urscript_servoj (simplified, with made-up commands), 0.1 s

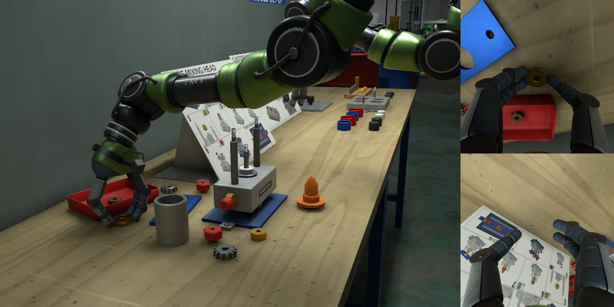R joints -9 18 96 -25 -82 -143, 615 -183 173, 0 0 -100, -86 52 0, 51, tips 0 -35 146, 12 33 147, -12 33 147. L joints 10 28 54 -39 -72 -99, 629 379 17, 0 -1 -100, 15 99 -1, 33, tips 0 26 145, 12 -24 147, -12 -23 147. Torso joints 719. Base. Camera -89 862 365, 64 -72 -26, -75 -66 -3
right: servoj([-0.1555, 0.3081, 1.6767, -0.4306, -1.4300, -2.5042])
right: rq_move(152)
right: set_thumb([0.000, -0.035, 0.146])
right: set_index([0.012, 0.033, 0.147])
right: set_middle([-0.012, 0.033, 0.147])
left: servoj([0.1663, 0.4852, 0.9469, -0.6871, -1.2564, -1.7278])
left: rq_move(189)
left: set_thumb([0.000, 0.026, 0.145])
left: set_index([0.012, -0.024, 0.147])
left: set_middle([-0.012, -0.023, 0.147])
set_torso([0.719])
set_base([0.000, 0.000, 0.0000])

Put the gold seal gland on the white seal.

right: servoj([-0.1554, 0.3079, 1.6777, -0.4305, -1.4306, -2.5046])
right: rq_move(151)
right: set_index([0.012, 0.034, 0.147])
left: servoj([0.1660, 0.4851, 0.9440, -0.6848, -1.2541, -1.7270])
left: rq_move(225)
left: set_thumb([0.000, 0.021, 0.145])
left: set_index([0.012, -0.018, 0.147])
left: set_middle([-0.012, -0.018, 0.147])
